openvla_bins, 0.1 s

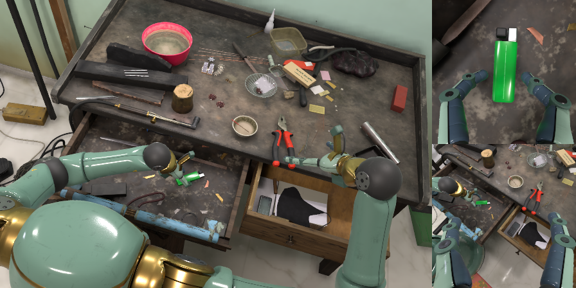R 179 15 768, -40 -22 89, 90 -28 34, 83, tips 0 -50 96, 0 49 97. L -83 91 1115, 34 35 87, 44 76 -48, 33, tips 0 23 96, 0 -21 96. Camera 979, 13 -58 -81

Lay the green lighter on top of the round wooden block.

128 128 128 128 128 128 255 128 128 128 128 128 128 128 129 129 128 128 128 112 128 128 128 128 128 128
